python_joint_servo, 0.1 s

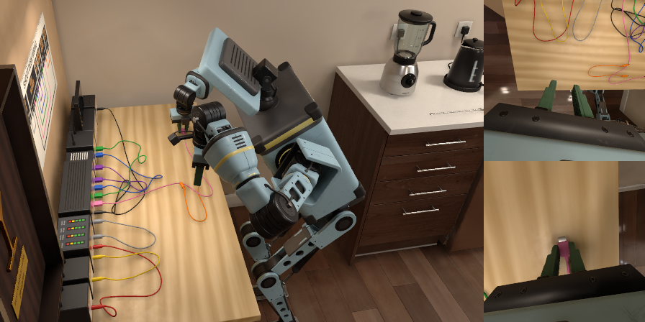R joints 113 86 -90 131 71 -93 130, 370 -440 15, 3 -26 -96, -99 -10 0, 19. L joints 148 58 -71 113 115 -115 50, 409 287 320, 13 -3 -99, -22 -98 0, 31. Torso joints 332. Base. Camera 566 1364 1184, -20 -78 -59, -97 22 5
right.servo_j([1.966, 1.503, -1.574, 2.288, 1.245, -1.619, 2.266])
right.gripper.move(0.019)
left.servo_j([2.575, 1.014, -1.239, 1.970, 2.007, -2.006, 0.874])
left.gripper.move(0.031)
torso.move(0.332)
base.move(0.000, 0.000, 0.000)

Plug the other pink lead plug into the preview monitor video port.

right.servo_j([1.995, 1.502, -1.536, 2.288, 1.287, -1.664, 2.241])
right.gripper.move(0.010)
left.servo_j([2.575, 1.015, -1.239, 1.970, 2.007, -2.006, 0.873])
